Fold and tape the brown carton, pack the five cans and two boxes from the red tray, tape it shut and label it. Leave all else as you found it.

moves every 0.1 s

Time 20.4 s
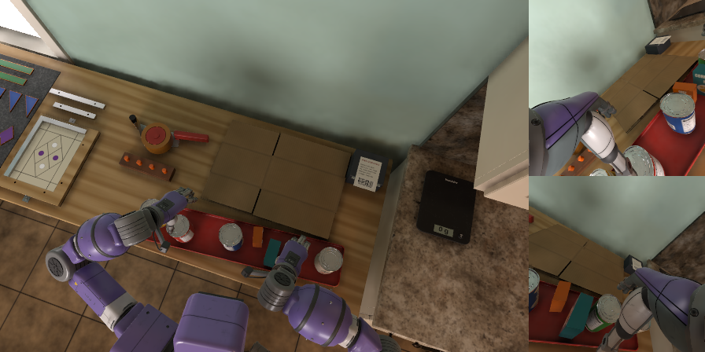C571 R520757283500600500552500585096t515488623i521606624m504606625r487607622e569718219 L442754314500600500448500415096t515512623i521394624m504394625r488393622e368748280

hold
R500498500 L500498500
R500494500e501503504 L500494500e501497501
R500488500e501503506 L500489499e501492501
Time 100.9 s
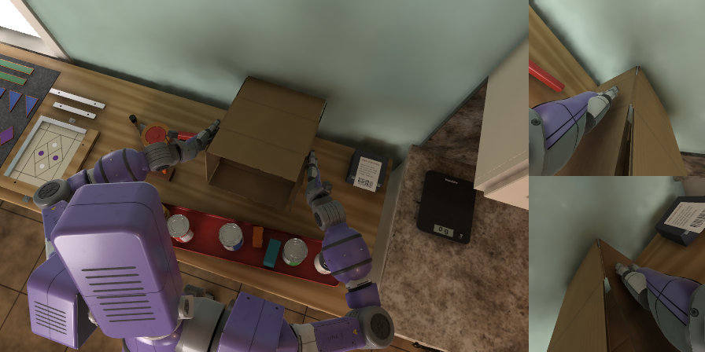C571 R522749352418518554553558562031t555604575i527644594m504655599r482645597e566730237 L475749370598517490502442419030t556396574i526356597m504345599r482353595e363730318

R493468500483498507500i501499500 L497469498482502506500i501498495m500503504
R494469501483498507500i500499501m500496505r500499501 L498469499482502506500i501498495
R494470502482498507500 L498469500482501505500i500501501m500504505r501502502
R494474502482498508500i500501501m500496505 L498473500482501505500i500500502m501503504r501502503
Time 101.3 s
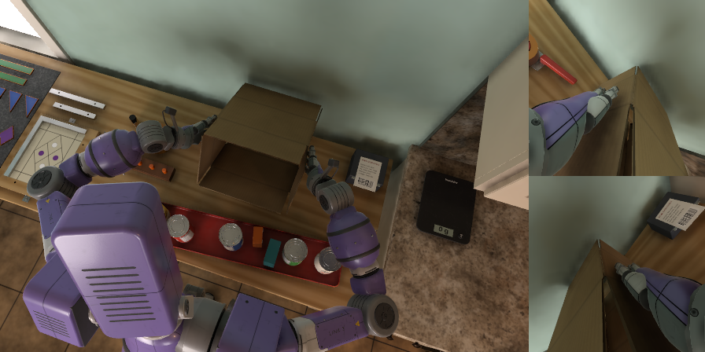C571 R520737353416523549547577544030t555604575i527643594m504655600r482645598e567724245 L473737369596523485508423436031t556396574i527355594m504345599r482354595e364720323

R493477503483498508500i500500502m501495506 L498476501482501505500m501504505
R493480503483498507500 L498480502482501505500i499501503
R494482504483498507500m501494506 L499482502482501505500m501505507r501504504
R494485504483498508500i500499502 L499485502482501505500m501506507r501504504
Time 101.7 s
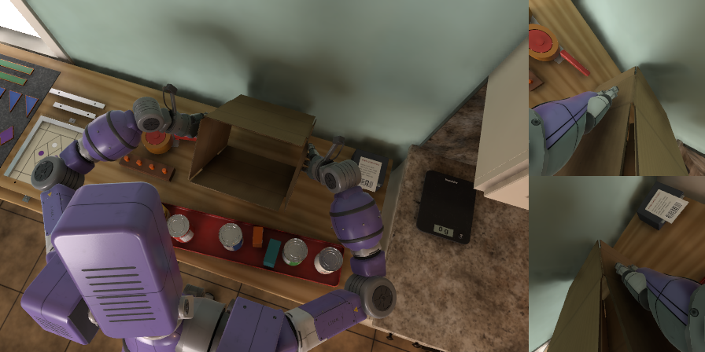C571 R519729354413527542539589523031t555604575i527644595m504654601r482645598e566720256 L472730370594527479516411458030t556396574i527356596m504345600r483354596e369714328

R493489504483498508500m500494506 L499488503482501505500i500501501m501505506r500504504
R493492504483498508500 L499492503482501505500m501504504r500504504
R493495505483499508500i499499502m500494507 L500495503482500504500m501504504r500504505
R493498505483499508500i499498502 L500499503482500504500m500505505
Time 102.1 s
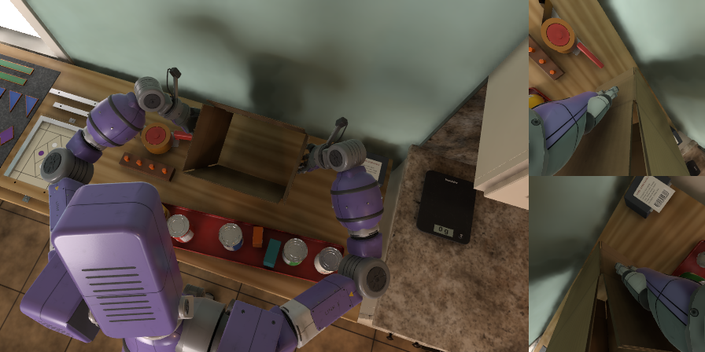C571 R517727355411529535531595499031t555604575i527644596m504654600r482645597e562716267 L470728372592529472525405482030t556396574i527356597m505346601r483355597e376710333

R493502505483498508500 L499502503482500504500m500506506
R493505505483498509500i499499502m501493508 L499505503482500504500r500503504
R493508505483499509500i499499502 L500509503482500504500
R493512504483499508500 L500512503482500504500m500506506r500502503e522497506
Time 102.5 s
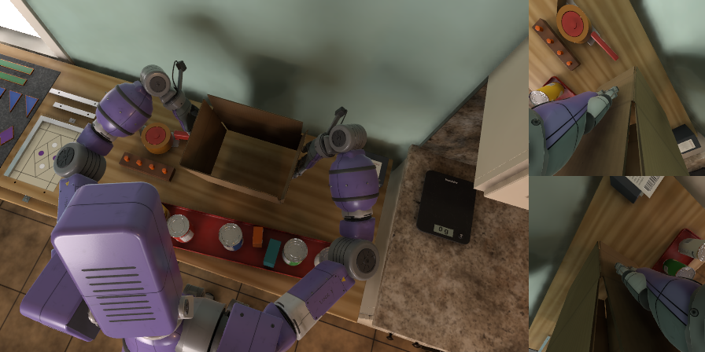C571 R516730357408529527523594475030t555604575i527644597m505654601r483645597e556713277 L468731373589529464533406506029t556396574i527356597m504346601r483355598e385709336

R492515504483499508500i499498502 L500515503482500504500r500503503e522498505
R492517504484499508500i499497503m500493507 L500517502483499504500m500506507r500504504
R493518503487500508500i499498502 L500519502485499503500m500506507r500505505
R494515502492500506500i499500500 L501515501491499501500r499502501
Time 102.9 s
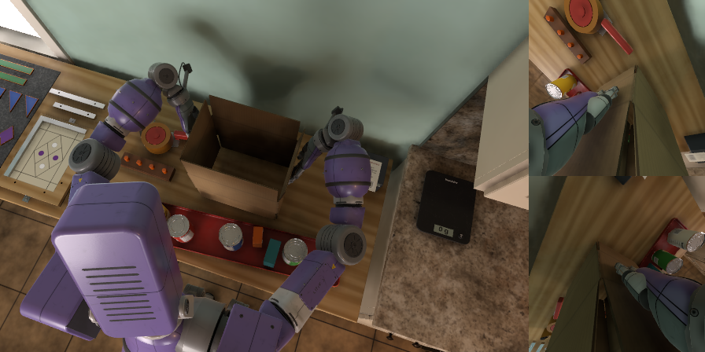C571 R515738358406528520516587454029t555604575i527643598m505654602r483645598e549713285 L467738374587527458540412527029t556396574i527356597m504347602r483356599e394709338

R496511501m499493507 L502511500
R503505498 L496505501499499498500r499501501
R510502496 L489502504r500502502
R515500494i501500500m499494506 L484500506m500505505r500499500
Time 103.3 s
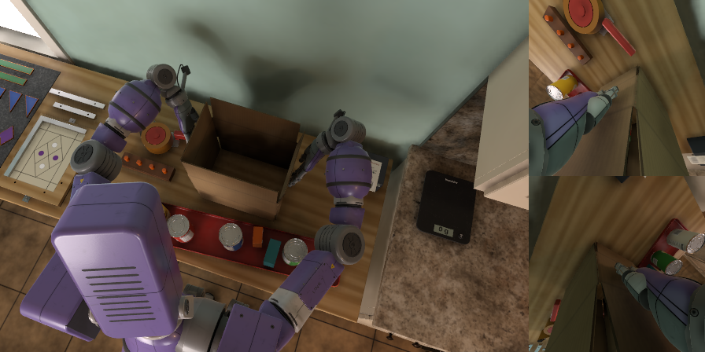C571 R517740357406526520515587454027t555604575i526643598m504648607r483644598e548714286 L464740375587526458539412528027t556396574i527356597m505352608r482358600e394710338

R515499494i501500499m500499502r500500499 L484500506m500499499r501498498
R510499496m500505496 L489500504m500495495
R504500499m500506494r500501499 Lm500495495
Lm500497496
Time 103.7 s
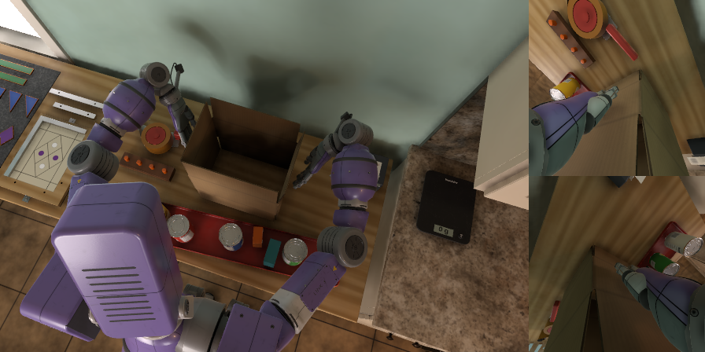C571 R521740356405525520514588454029t555604575i527643597m504652604r482645597e550714284 L460740376588525459539412528029t556396574i527356597m505347603r483355598e393710337

Rm500502497
R501496499 L499497500
R505478497502500500500 L494479500502500499500
R510460494504499499500e512477492 L488460501504501499500
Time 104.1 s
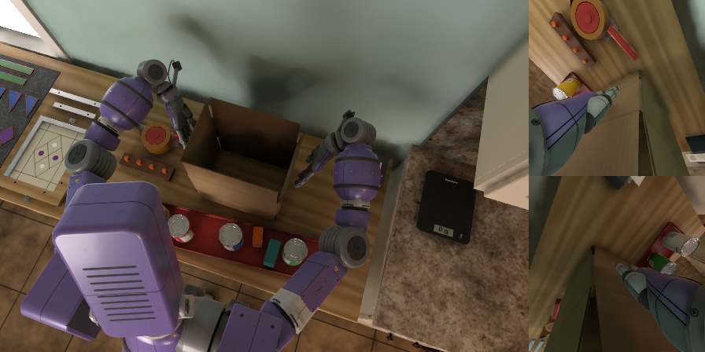C571 R522734355405525520514589456030t555604575i527643597m504653602r482645597e551712284 L459735377588525459538411527029t556396574i527356597m505347602r483355598e391709337

R513457491507496498500e514473491 L485457501507504497500
R513468491510492498500e511477491 L485467501509508494500
R513483493515486498500e509485492 L486482502513514491500
R512493494519481498500e506492493 L487493503516519489500
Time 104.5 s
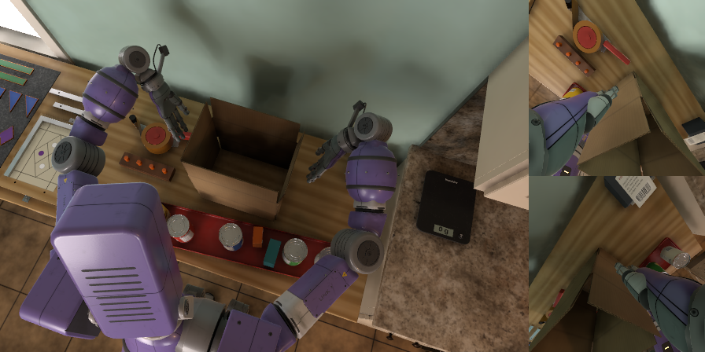C571 R528723351404525511522594475030t555604575i527643597m504653602r482645597e556703280 L452723377583524450532405507029t556396574i527356597m505347602r483355598e387702337

R511500493520478498500 L488500501518522488500
R511498492521477498500 L488498500519523488500
R510498492521477498500 L488498500518523488500
R510498492521476497500 L488498500518523488500
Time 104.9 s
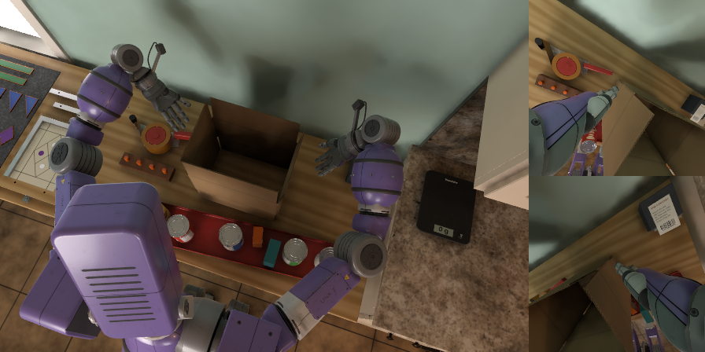C571 R532722347405529487527595512030t555604575i527643597m504653602r482645597e557702278 L447722376568527432512404474029t556396574i527356597m505347602r483355598e385703337

R509498492520477497500 L489498499518523489500
R509498492520476497500 L488498499519524489500
R509498492519476497500 L489497499518525490500
R509497492519475497500 L489497499518524490500e495495499
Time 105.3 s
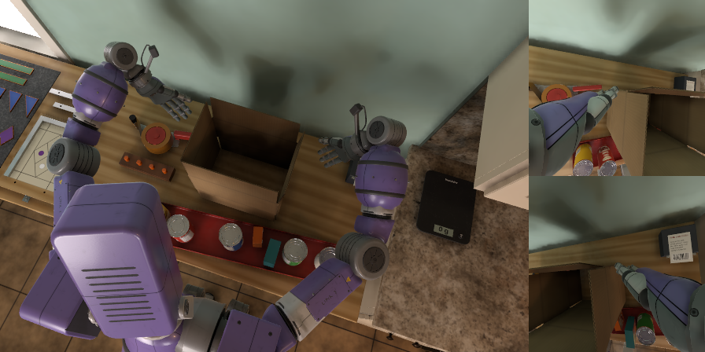C571 R536722343415540465521586547030t555604575i527643597m504653602r482645597e558702277 L441722376546538420484415450029t556396574i527356597m505347602r483355598e384702336

R509497491519475497500 L489497498518524490500
R508497491519475497500 L488497498518525490500
R508498491519475497500 L488498498518525491500
R509498492518475497500 L488498498518524492500
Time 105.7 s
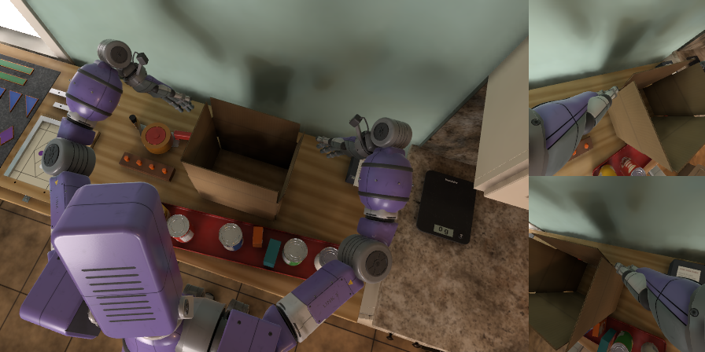C571 R541721339433555450502568573030t555604575i527643597m504654602r482645597e559702276 L435721375524554420454434441029t556396574i527356597m505347602r483355598e381701336

R509498492518475496500e504496494 L488498499518525492500
R508498492518475496500 L488498499517525492500
R508498491518475496500 L489498498517525493500
R507499492517475496500 L489499498517525494500
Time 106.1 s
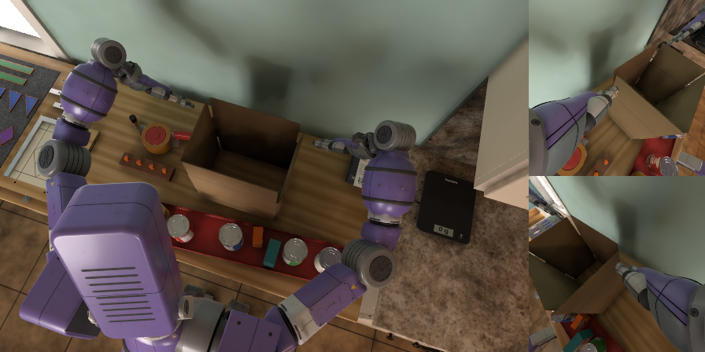C571 R545721335456572447476548585030t555604575i527643597m504654602r482645597e561701273 L430721375503573431427455449029t556396574i527356597m505347602r483355598e379701335

R508498492518474495500 L489499498518526493500
R507499492517474495500 L489499499517526494500
R507499492517473494500 L488498499517526494500
R507499492516474494500 L489498498517525495500
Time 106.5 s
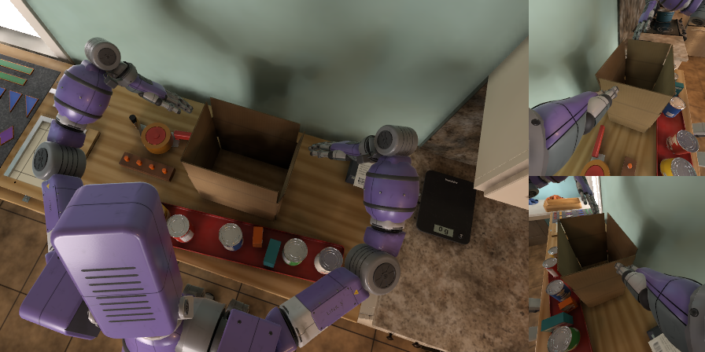C571 R549721332482588455447530580030t555604575i527643597m504654602r482645597e563701270 L424721375488588454408472471029t556396574i527356597m505347602r483355598e376701334

R506498492516474494500 L490499498517525495500
R506498492516474494500 L490499498517526495500e487499494
R505498492516473494500 L489499497517526496500
R506499491515473493500e507498487 L488499497516525497500
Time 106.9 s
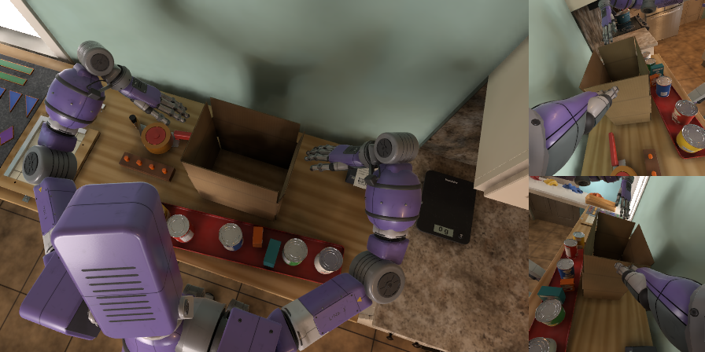C571 R552721329505597475422519560030t555604575i527643597m504654602r482645597e565702266 L420721375482597483402482502029t556396574i527356597m505347602r483355598e370701331

R507499490514473492500e507497486 L487500497516525499500
R507500489512475491500e508494484 L486500497515524501500
R505500493507484494500e505494488 L490500498510516501500
R502500497
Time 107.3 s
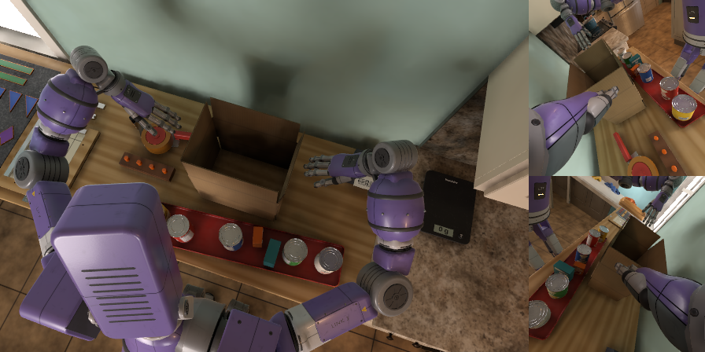C571 R555721326519598492410521538030t555604575i527643597m504654602r482645597e568700259 L415721375480598506405479525029t556396574i527356597m505347602r483355598e366702329

hold
R500501501500500500500
L500500500
hold
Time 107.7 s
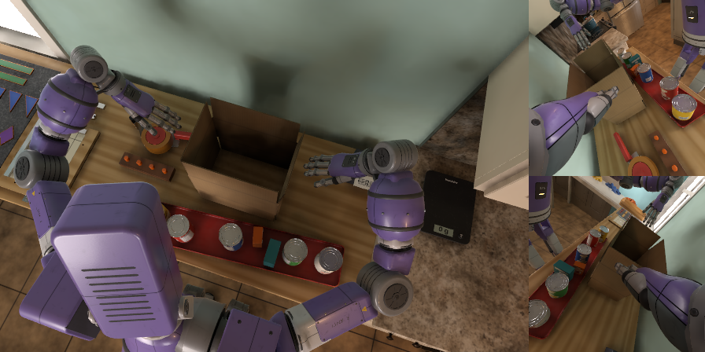C571 R555721327519598492410521538030t555604575i527643597m504654602r482645597e568700259 L415721375480598505405480525029t556396574i527356597m505347602r483355598e366702329

hold
R486505505 L513504496
R472509511 L525508492
R466509513 L531509490
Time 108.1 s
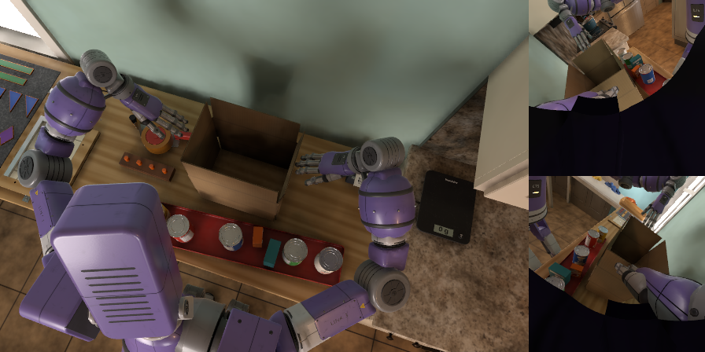C571 R548723329519598492410521538029t555604575i527643597m504653602r482645597e567701261 L422724373480598505405479525029t556396574i527356597m505347602r483355598e367703329

R467506512 L531507490
R469508510 L531508490m500501501
R469512510 L531512490m500499499
R473517509m501502498 L528517491
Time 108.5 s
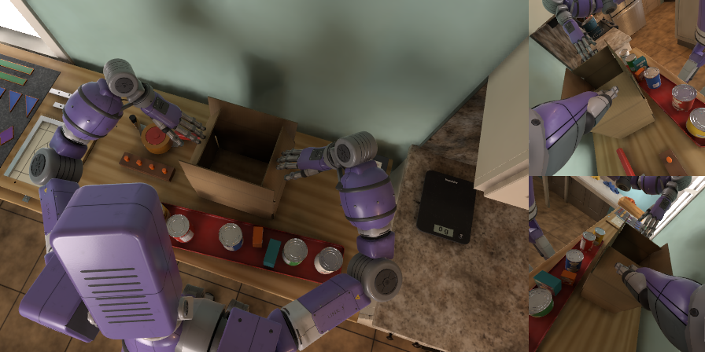C571 R535727334519598492410520538029t555604575i527643597m503652603r482645597e565704266 L434727369481598505405480525028t556396574i527356597m505350605r483355598e372706332

R475521509 L525521492500500501500m500497497
R479523508498500497500m501502498 L522523493501500504500m499496496
R482522506497500494500 L519522493502501507500
R485519505495499489500m501502497e491498516 L516519495503501512500
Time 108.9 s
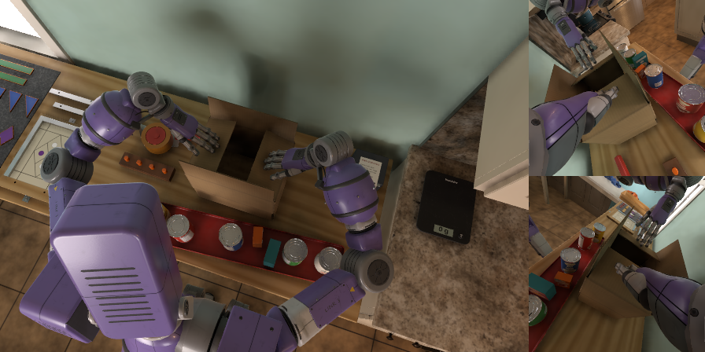C571 R527735337524597490411526538029t555604575i527643597m504653603r482645597e562708270 L442736366474596507407473525029t556396574i527356597m504348603r483355598e377709333

R487516505494499485500 L513516496504500515500m500497497
R493509503495500489500 L507509498503500511500
R497504501
R500501500 L500501500
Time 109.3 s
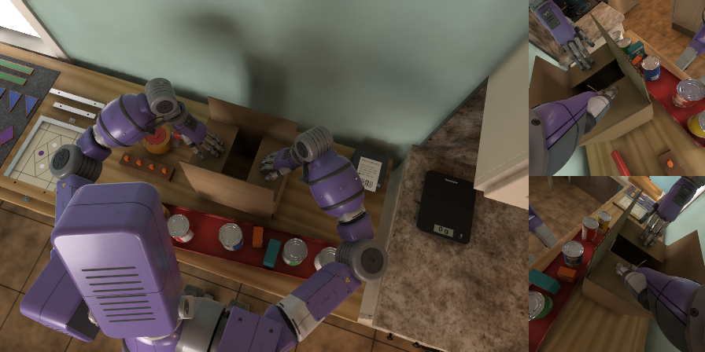C571 R525738337535593485415538536030t555604575i527643597m504654601r482645597e559706276 L445738365463593510411462524030t556396574i527356597m504345600r483355598e382709335

Rm501500500
R500502500499499498500 L500502501500500502500m501500500
R498506501497499493500 L498507501502500508500
R496510502495499487500m501500501 L496511501504500514500e509493503
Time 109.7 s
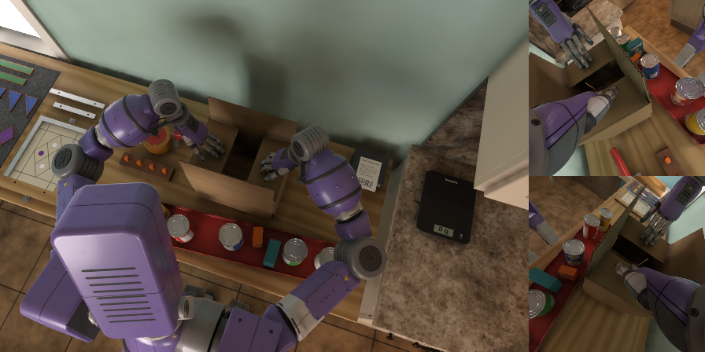C571 R524739338540590483417543535030t555604575i527643597m504654601r482645597e558706277 L444740365458590511413456523031t556396574i527356597m504344598r483355598e383709335

R497513502493500483500 L494513502504500517500m501502502e510489504
R500512501492500483500e487491517 L493512503504500517500e511486505
R504511499492500483500m500500501e490487514 L492511504504500517500m501505506e512486505
R508508498493500483500m500500499e491484512 L492508504505500518500m501504505r499500500e513484504
